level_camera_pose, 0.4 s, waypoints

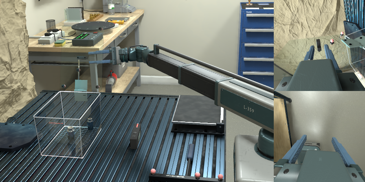R 890 727 1714, 0 100 0, 98 0 -21, 80. L -230 501 1809, -100 5 2, 4 94 -34, 31. Camera 821, -1 35 94, 100 4 0
R723682678500600500598500479080 L442625702400505502504594466031

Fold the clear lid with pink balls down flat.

L434625703400505502504594466028
